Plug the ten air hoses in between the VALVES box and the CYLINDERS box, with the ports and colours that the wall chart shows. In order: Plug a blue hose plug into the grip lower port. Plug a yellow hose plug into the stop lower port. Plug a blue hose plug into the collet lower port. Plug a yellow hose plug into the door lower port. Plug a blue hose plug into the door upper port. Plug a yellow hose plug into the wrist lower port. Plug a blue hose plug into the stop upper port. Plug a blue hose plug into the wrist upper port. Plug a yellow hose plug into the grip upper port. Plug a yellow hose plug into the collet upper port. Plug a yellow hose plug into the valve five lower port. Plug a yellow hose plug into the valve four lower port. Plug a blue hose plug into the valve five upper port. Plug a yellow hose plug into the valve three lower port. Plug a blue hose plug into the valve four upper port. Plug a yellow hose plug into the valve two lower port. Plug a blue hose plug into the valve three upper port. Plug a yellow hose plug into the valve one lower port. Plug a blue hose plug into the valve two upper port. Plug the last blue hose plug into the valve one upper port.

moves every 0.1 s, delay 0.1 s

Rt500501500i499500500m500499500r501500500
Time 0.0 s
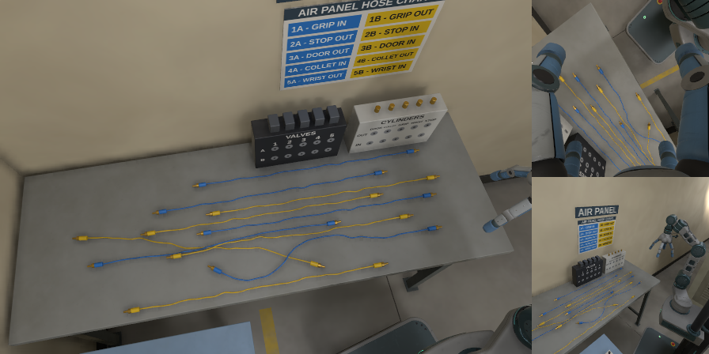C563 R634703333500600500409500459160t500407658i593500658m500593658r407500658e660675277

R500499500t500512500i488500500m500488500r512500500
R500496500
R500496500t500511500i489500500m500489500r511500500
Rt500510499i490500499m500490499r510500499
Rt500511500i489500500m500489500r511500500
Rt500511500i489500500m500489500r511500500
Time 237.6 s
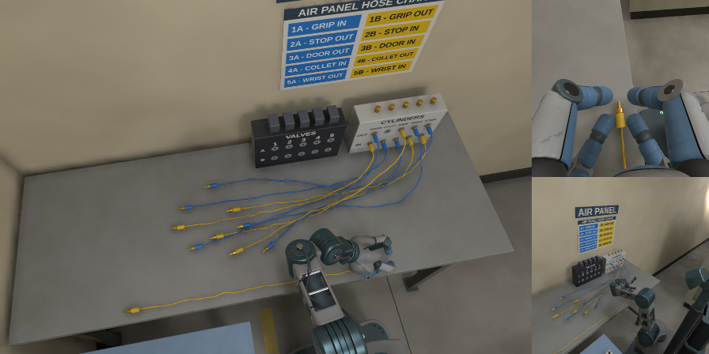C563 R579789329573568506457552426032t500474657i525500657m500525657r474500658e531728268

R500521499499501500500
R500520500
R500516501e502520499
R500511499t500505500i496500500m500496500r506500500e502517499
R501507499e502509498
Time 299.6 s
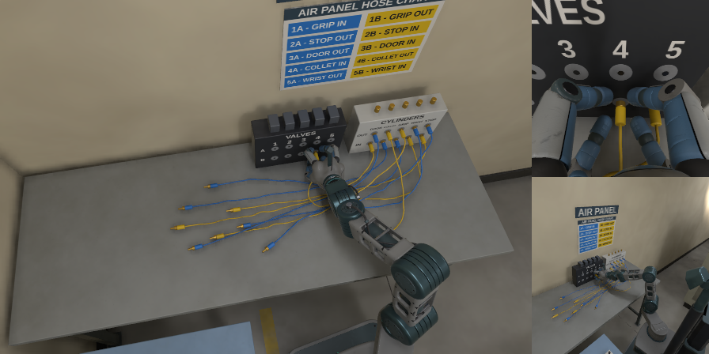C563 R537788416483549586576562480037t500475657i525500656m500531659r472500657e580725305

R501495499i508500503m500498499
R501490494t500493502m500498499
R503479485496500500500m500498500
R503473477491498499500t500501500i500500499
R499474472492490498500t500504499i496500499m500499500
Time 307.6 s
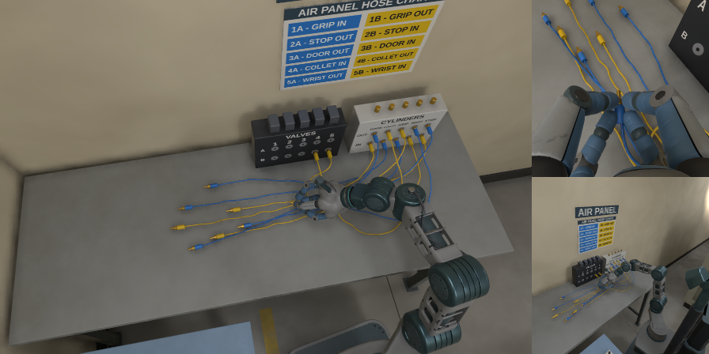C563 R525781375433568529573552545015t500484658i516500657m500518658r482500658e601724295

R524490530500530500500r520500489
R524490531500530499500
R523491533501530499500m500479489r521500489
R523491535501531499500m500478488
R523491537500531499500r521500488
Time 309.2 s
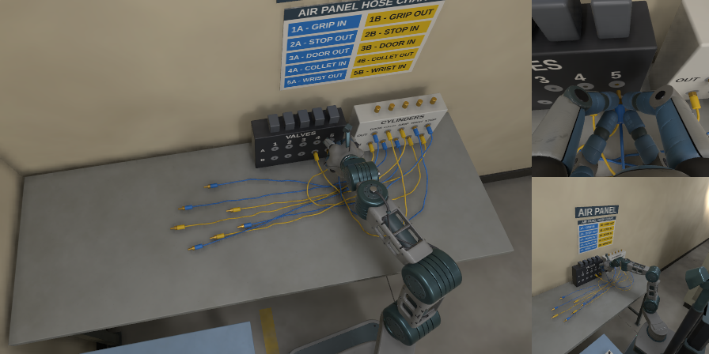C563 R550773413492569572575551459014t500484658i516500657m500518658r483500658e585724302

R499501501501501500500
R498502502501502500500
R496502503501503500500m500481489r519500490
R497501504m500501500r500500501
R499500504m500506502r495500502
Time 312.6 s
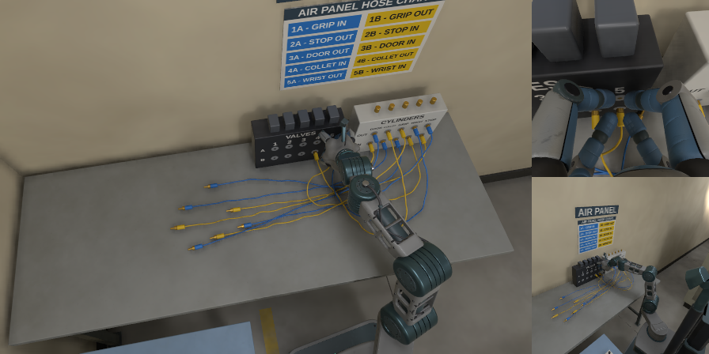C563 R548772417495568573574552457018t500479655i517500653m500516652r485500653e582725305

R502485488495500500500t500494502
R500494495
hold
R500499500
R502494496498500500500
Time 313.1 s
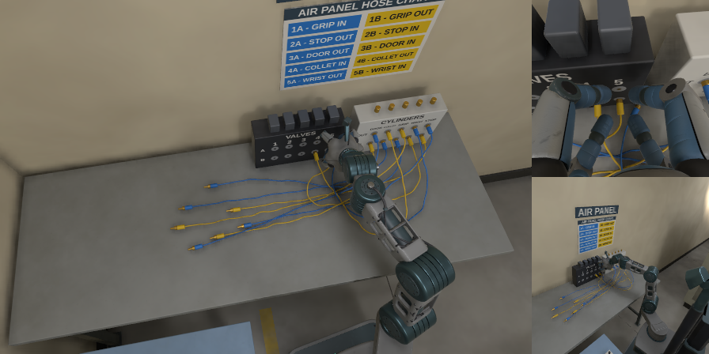C563 R549767413495571570574550455036t500472657i527500657m500527657r473500658e582725304

R503488492496500500500
R503484487498499500500
R502483483503497500500
R502481475508495500500
R503479469510494501500t500502500i498500500m500499500r501500500
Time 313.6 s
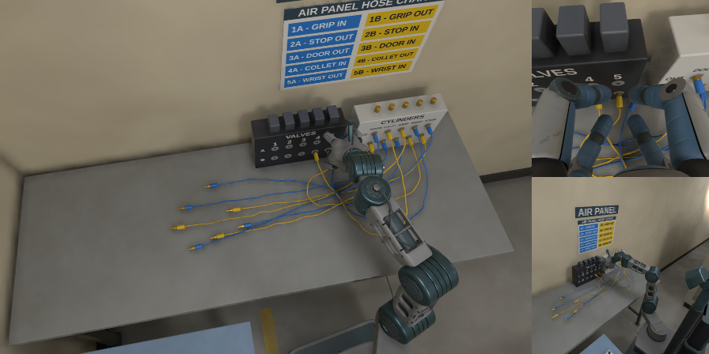C563 R550760407492571570576550458036t500472657i527500657m500527657r473500658e587723296

R503481471509495501500t500504498i493500497m500493497r508500497
R502487479506496501500t500502500i498500500m500499500r501500500
R500494489503498501500t500505498i491500497m500490496r510500496
Rt500499501i502500501m500502501r497500501
R500500499t500503499i494500498m500494498r506500498
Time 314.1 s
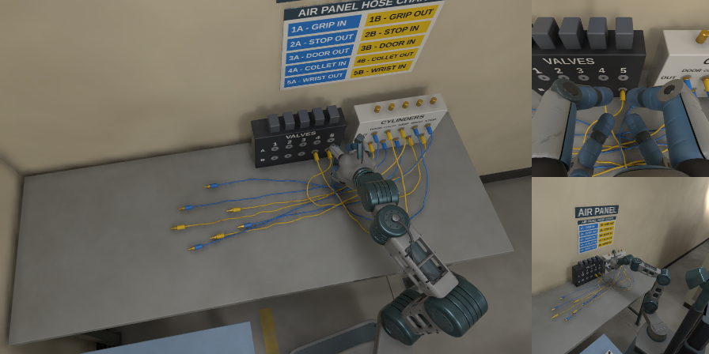C563 R551753396486561578577556470026t500476656i521500656m500521656r479500656e595723285

Rt500498501i505500502m500505502r495500502
Rt500499501
R501497498i505500502
R502490491t500499501
R503482482
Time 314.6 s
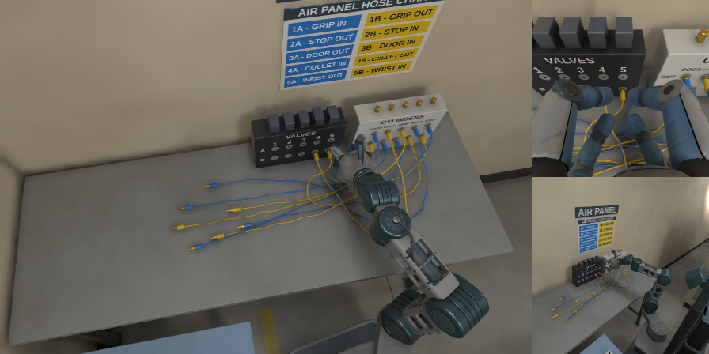C563 R551752395486562578577556469031t500475657i525500657m500525657r475500657e596723284

R504478473500499500500
R505479470
R505484475
R503490484
R501496493
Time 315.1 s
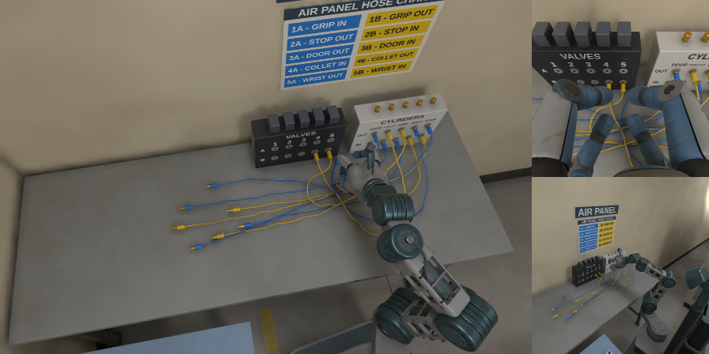C563 R553742382485561578577556471032t500474658i525500657m500525657r475500657e600725278

hold
R500501500
hold
Rt500504500i497500500m500497500r503500500
R500508502500501499500t500505500i495500500m500496500r504500500
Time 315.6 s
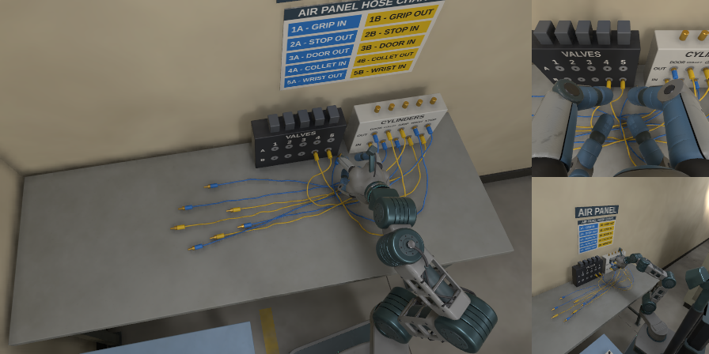C563 R553742381486561578577556470031t500475658i525500657m500525657r475500657e599725278

R499520505499503499500m500496500r504500500
R498533512498505500500t500506498i491500497m500492497r509500497
R498542518498506500500t500501500i499500500m500498500r501500500
R498548521498507500500
R497550522498508500500
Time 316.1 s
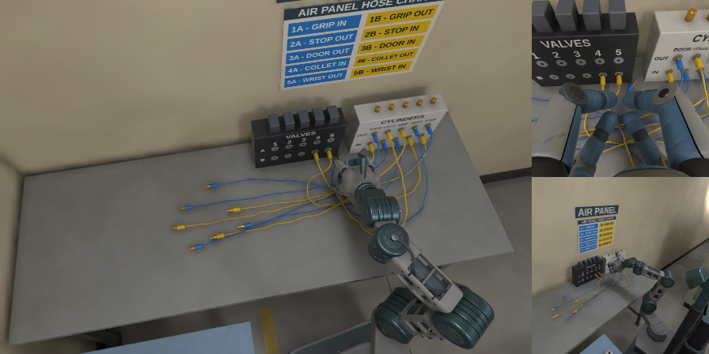C563 R553759388493564577575554461020t500481657i519500657m500519656r481500657e596724281

R497550523498509500500r499500501e481496524
R497550523498509500500
R498550523498509500500
R496549522498508500500
R497544517498506500500
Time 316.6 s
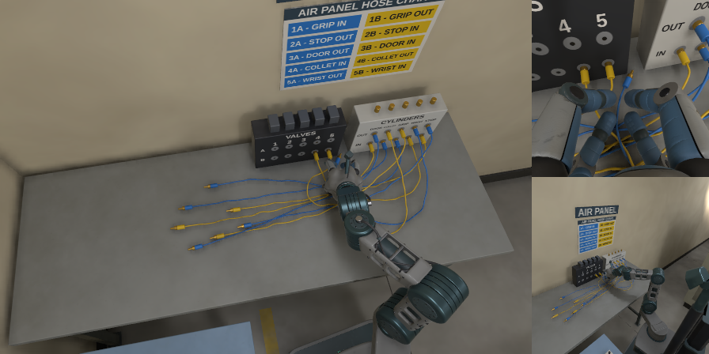C563 R551786400506567574567552447021t500480658i520500657m500520657r480500657e583723296

R499537512499505500500
R500526506
R499518502500501500500
R500511500
R500508500
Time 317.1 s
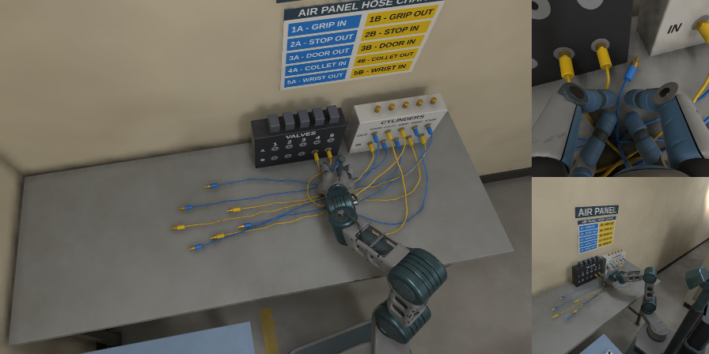C563 R551799404509568573565552444021t500480658i520500657m500520657r481500657e577724302

R500505500t500499500
Rr497500501
hold
Rr496500501
hold
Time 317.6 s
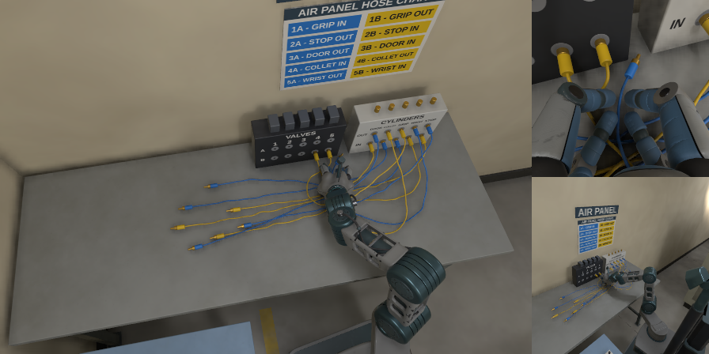C563 R551800404509568573564552444022t500479658i520500657m500520657r482500657e577725303

Rm500501501r495500502
R500502500498499500500
R500503502493499500500r494500502
R500504503490499501500r494500502
R499504504489500501500m500501500
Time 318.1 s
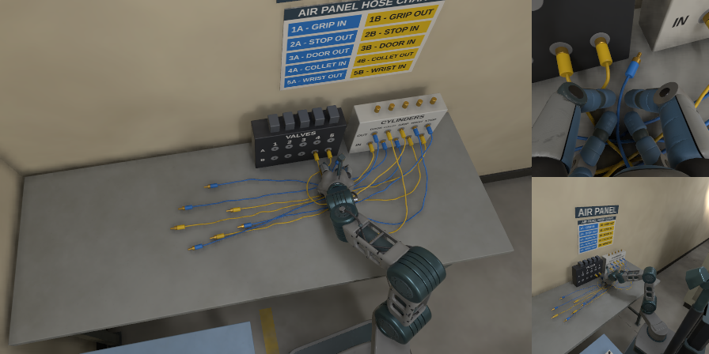C563 R551800404508574567564548440021t500479658i520500657m500519657r481500657e577725304

R499504503491500501500r494500502
hold
Rt500505500i496500500m500498501r501500502
Rr502500501
Rt500505500i495500500m500497501r502500501
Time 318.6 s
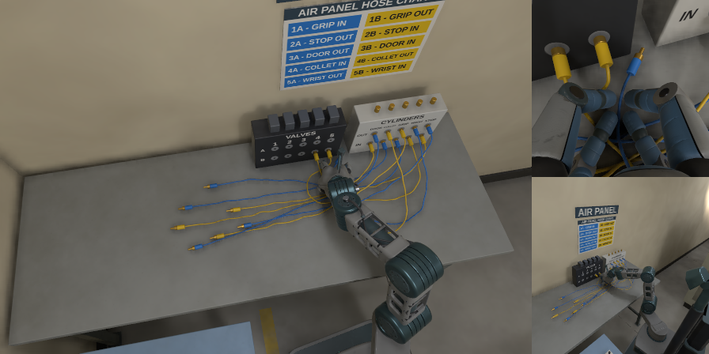C563 R550801405507579561564544437014t500483658i518500657m500516657r484500656e577725306

Rt500504500i495500500m500497501r503500501
Rt500502499i497500499m500499500r501500500
Rt500505497i493500496m500494497r506500497
Rt500506497i491500496m500492496r508500496
hold
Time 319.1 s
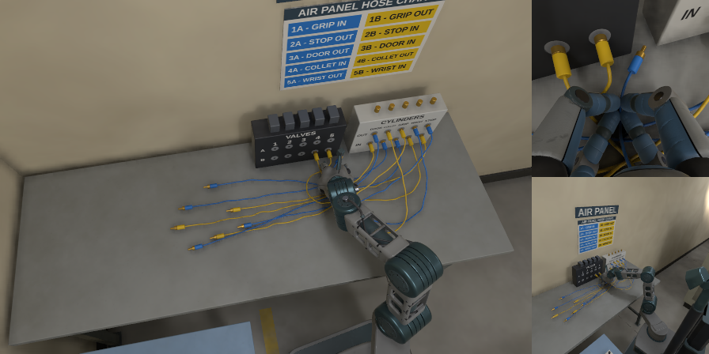C563 R550801405507579561564544437005t500488656i512500655m500512656r487500656e576725306

R501501500
Ri495500497
Ri495500497
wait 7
R501498500
R501494499502500499500
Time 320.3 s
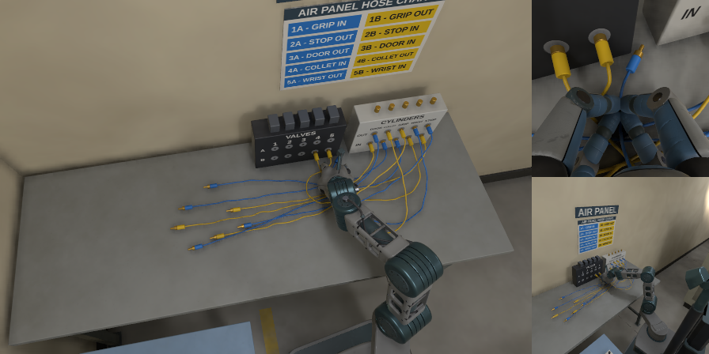C563 R550801405507579561564544437004t500489656i511500656m500512656r487500656e577725306

R500486496505500499500
R499476491507500499500t500498502i502500502m500501502r497500502
R500474490507500499500t500499500i499500500m500499499r501500499
R500484494t500503499i495500498m500493497r506500497
Rt500499501i501500501m500499500r501500501
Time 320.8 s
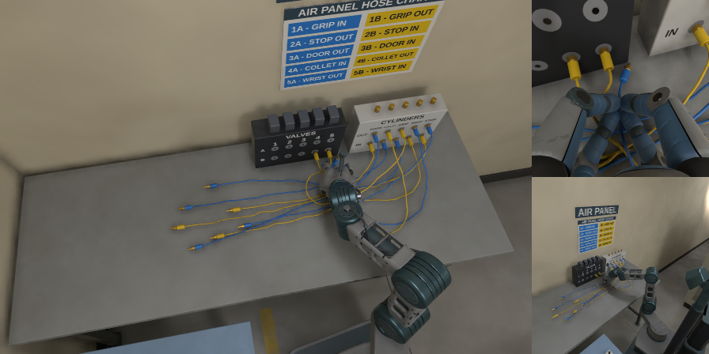C563 R551792401508572569564549441006t500488656i512500656m500513657r487500656e579724299

R500500500t500499501m500500501
hold
R500500500501500500500
R500499500r502500500
R500491495503497500500r502500499
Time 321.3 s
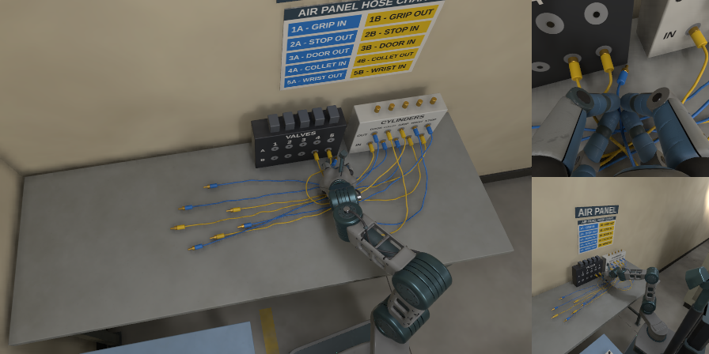C563 R551791401508572569564549441008t500487657i513500658m500514658r486500658e579724299

R499482488505493500500
R499475480505489500500m500499499r502500499
R498473474502486500500r502500499
R497476469500483500500m500499499
R496481466500482500500e539503471
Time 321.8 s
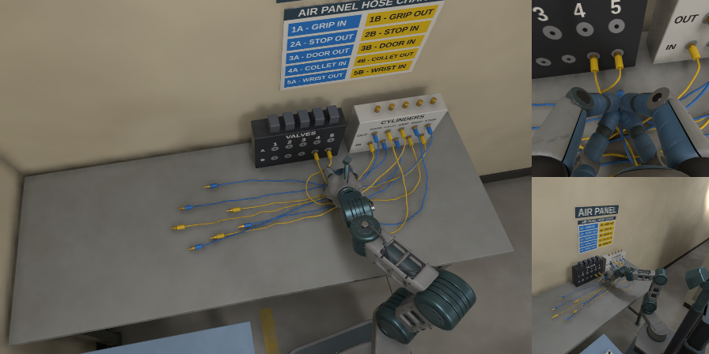C563 R549779390493567573575552460008t500487657i513500658m500514658r486500658e593723285

R493487463500481500500r502500498
R490491460499481500500m500498499
R486495460499480500500r502500498
R484499460499480500500
R483502461499480500500
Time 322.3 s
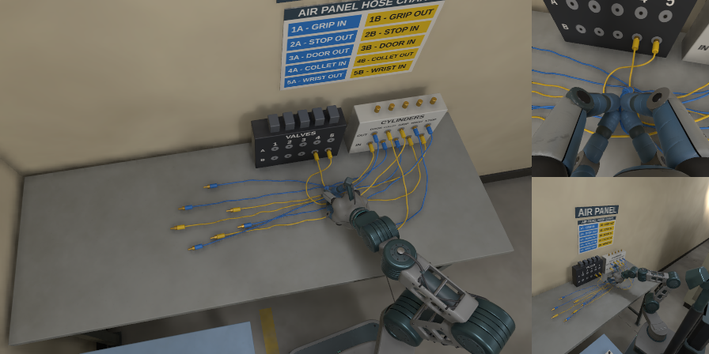C563 R543775370468567567584552488007t500487657i513500658m500513657r487500657e611727273

R481503462499480500500
R482505465499480500500r503500500
R482506468499480499500
R484507473499480500500
R487508478499480500500
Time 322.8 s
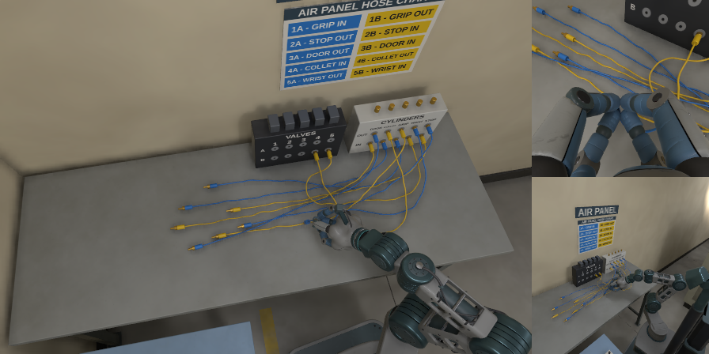C563 R533778352447567552584551518007t500487657i513500658m500513657r487500658e618729267

R491509484499480500500
R493511489499480500500
R497514494499480500500
R501515497499480500500
R506517500499481500500
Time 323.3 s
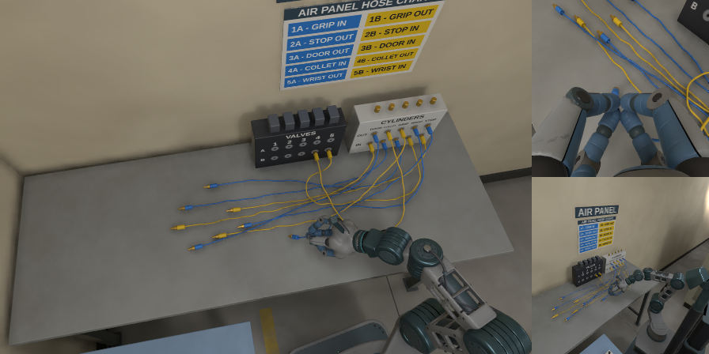C563 R530784346433568530573551546007t500487657i513500658m500513657r487500658e612724270

R509519501499481501500r502500498
R512520501499481501500m500498500
R515521502500481500500
R516521502500483500500
R515520503500486501500m500498499
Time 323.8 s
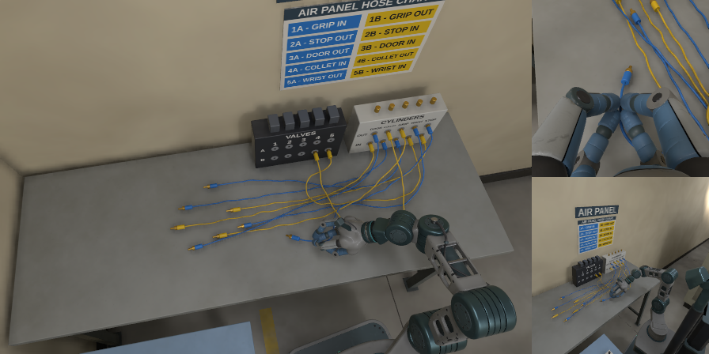C563 R536794345427568506553551568007t500487657i513500658m500513658r487500657e608723286

R512518502499492500500
R509515502t500497500i503500500m500502499r498500500
R505509501t500488500i512500500m500513499r487500500
R502503501500500500500t500488500m500515499r485500499
Rm500512500r488500500
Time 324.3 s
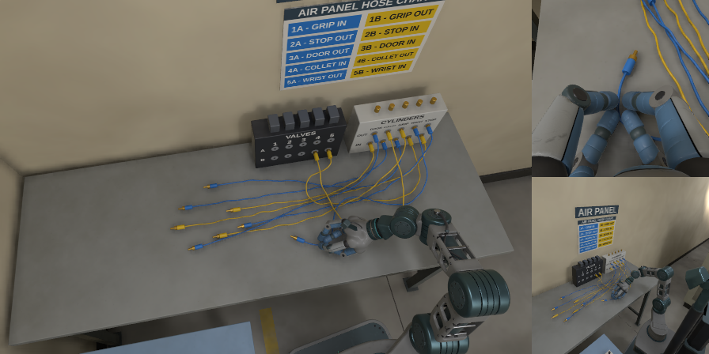C563 R540800346427568500548552571023t500478657i521500658m500520656r480500656e609724293

Rr492500501
Rm500506502r494500502
Rm500506502r494500503
Rm500507503r493500503
R500501500
R500501500m500507503r493500503
R500501500m500507503r493500503
R500500500m500507503r493500503
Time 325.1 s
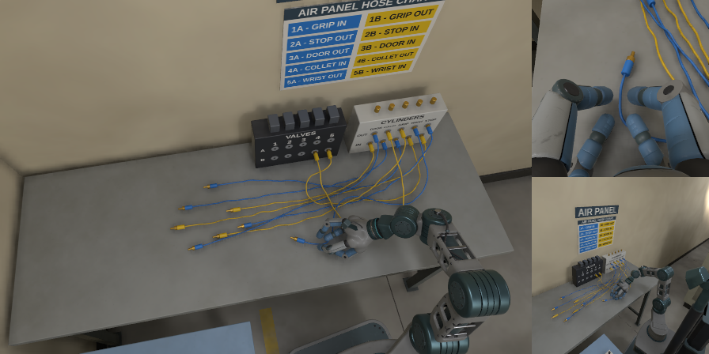C563 R540800346427568500548551571031t500474657i525500658m500524656r476500656e609724292

R500499500r493500503
R500493500r493500503
R499485500
R486480500m500499500r500500501
R469478500m500496499r504500498
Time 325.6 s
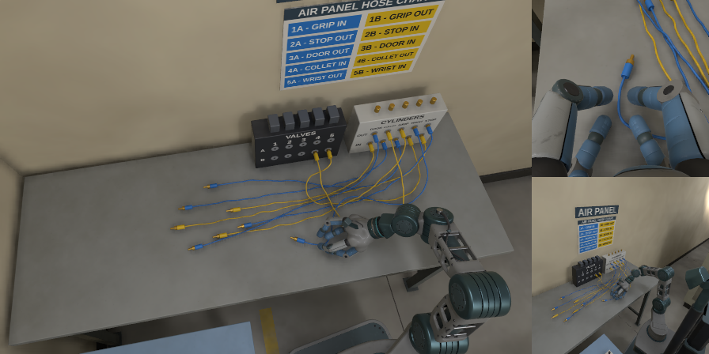C563 R540795346427568500548551571037t500474657i525500658m500530659r469500660e608724291

R459484499r505500498
R459490499m500497499r504500498
R473495500m500498499
R488498500
hold
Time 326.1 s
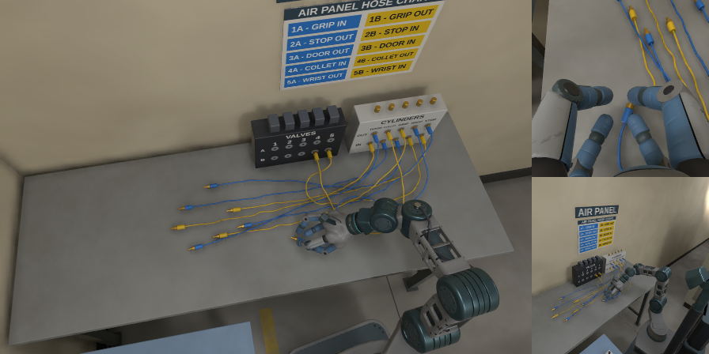C563 R523789346427568500548551571033t500474657i525500658m500526658r474500658e602723292

hold
R500503502500506500500
R500505503500512500500
R499506503500515500500
R499506503500515500500e508499481
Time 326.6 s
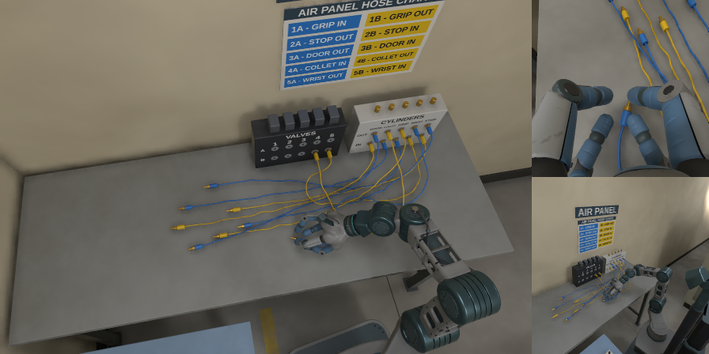C563 R522791347427568508555552565032t500474657i525500658m500526658r474500658e603723287

R499506503500515500500
R500506503500515500500
R499512502501509500500
R500517500501503500500
R501516500
